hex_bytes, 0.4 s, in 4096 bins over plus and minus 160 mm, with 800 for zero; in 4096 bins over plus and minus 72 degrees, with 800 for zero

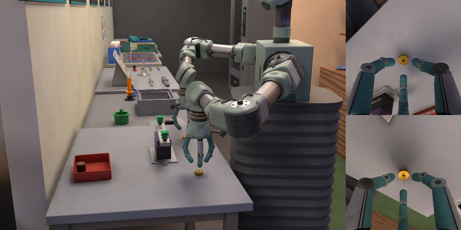R 53 521 1680, 0 100 0, -27 0 96, 43, tips 0 -30 147, 25 15 147, -25 14 147. L 86 522 1288, 0 100 0, 3 0 -100, 43, tips 0 29 146, 25 -15 147, -26 -15 147. Base. Camera 579, 0 27 96, 100 1 0

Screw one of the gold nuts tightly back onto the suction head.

7FD8049A4800800800BE880083E7FC7CC7DF7FD8447E57FF7F980399F800800800BEC8007BF7FA7BB8287FF8318177FC800800800
